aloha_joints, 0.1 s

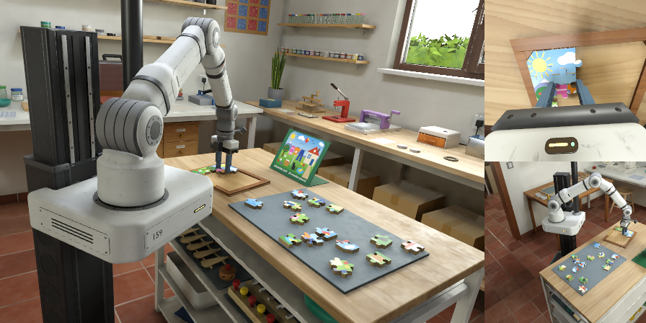R joints -100 55 85 0 40 26, -51 607 30, 0 0 -100, 96 -28 0, 43. Torso joints 525. Base. Camera 617 -569 507, -42 85 -31, 88 47 8
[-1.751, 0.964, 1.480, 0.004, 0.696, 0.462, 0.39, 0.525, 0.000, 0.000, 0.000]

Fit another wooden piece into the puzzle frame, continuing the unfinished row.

[-1.751, 0.964, 1.480, 0.004, 0.696, 0.471, 0.52, 0.525, 0.000, 0.000, 0.000]
